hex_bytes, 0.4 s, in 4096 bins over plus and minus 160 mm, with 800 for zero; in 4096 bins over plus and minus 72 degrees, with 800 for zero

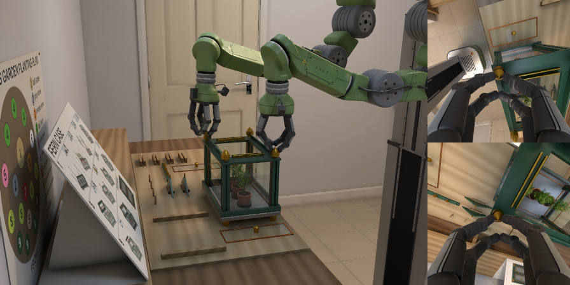R -36 321 1266, -7 100 -6, 63 0 -77, 11, tips 19 -14 147, 18 13 147, -18 8 144, -18 -5 144. L 166 323 1116, 0 100 10, -100 0 1, 10, tips 18 13 146, 18 -13 146, -18 -6 143, -18 6 143. Base. Camera 550, 0 27 96, 100 1 0

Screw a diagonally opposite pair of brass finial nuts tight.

81A8457F67C57C45EDD6E8007A780C80085F8068008608138007968128028387F17C179D61FD7A80086C80E80078B81280078481C80087C81C800800800
